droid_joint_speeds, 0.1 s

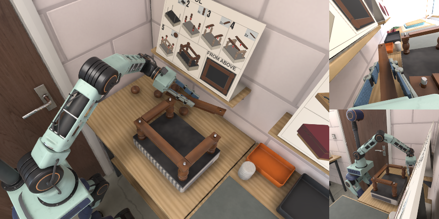R joints -1 49 23 83 -88 89 -48, 657 -90 173, 26 -90 -33, -96 -27 -4, 35. Torso joints 284. Base. Camera 130 -486 924, 42 46 -79, 73 -68 -1

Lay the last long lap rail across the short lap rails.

[0.10, -0.30, 0.05, 0.15, 0.20, 0.02, -0.16, 0.81, 0.000, 0.000, 0.000, 0.00]
